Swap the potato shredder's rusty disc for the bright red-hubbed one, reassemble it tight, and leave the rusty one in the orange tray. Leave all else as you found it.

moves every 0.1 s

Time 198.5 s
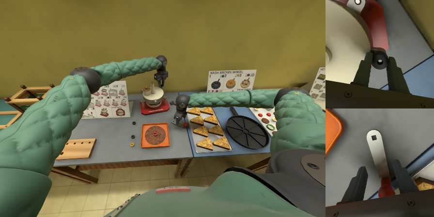C548 R533675370500600500552500585044e650588338 L499647444500600500578500563026e417569348 E486547

L499498500500554500500
L499498500500555500500
L499498500500555500500
L500498500500551500514
L500498500500533500508
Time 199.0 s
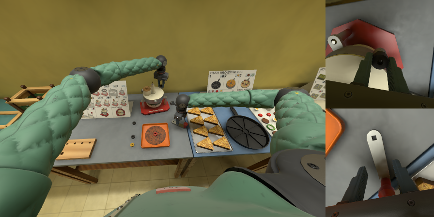C548 R533675370500600500552500585044e650588338 L499647444500600500595500468026e417569348 E486547

hold
hold
L500498499500496500500
L499497498500477500500
L499497498501457500500
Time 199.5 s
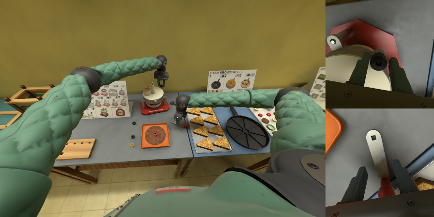C548 R533675370500600500552500585044e650588337 L499647444500600499596500471034e417569348 E486547

L499498498501446500500
L499498498500446500500
L499498499500446500500
L500498499500445500500
L500499498500445499500
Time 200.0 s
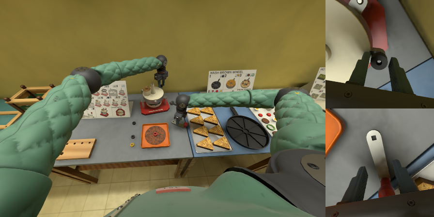C548 R533675370500600500552500585044e650588338 L499647444500600499568500574034e417569348 E486547

L499498498501446500500
L498498498500445500500
L499498498500445500500
L499498499500445500500
L500498499501445500500
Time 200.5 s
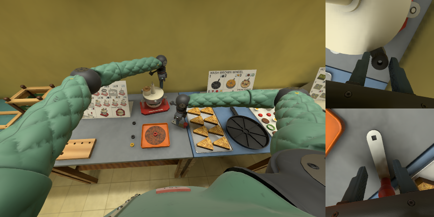C548 R533675370500600500552500585044e650588338 L499647444500600500471500596034e417570348 E486547

L500498499501444500500
L499498498500449500466e513503502
L499498498500467500500
hold
hold
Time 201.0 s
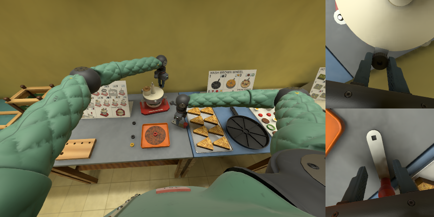C548 R533675370500600500552500585044e650588338 L499647444500600500423500564026e417569348 E486547

L499498498500500500500
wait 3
L500498498500523500500
L500498498500546500500
L500498498500555500500
L499498498500555500500
